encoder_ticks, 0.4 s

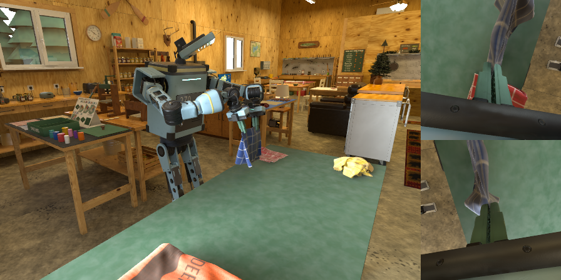R joints 76 24 -66 94 66 -85 -29, 508 -55 1035, 23 27 -93, 97 0 24, 2. L joints 80 28 -75 94 70 -79 -29, 513 72 1021, 24 -25 -94, -97 0 -24, 2. Torso joints 520. Base. Camera 1156 -1178 1374, -59 75 -29, 79 61 -2
2909,2326,1293,3120,2801,1081,1718,2,2962,2366,1196,3114,2849,1155,1720,2,520,0,0,2048

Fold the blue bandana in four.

2910,2322,1293,3106,2798,1087,1708,2,2963,2361,1196,3099,2846,1159,1711,1,520,0,0,2048
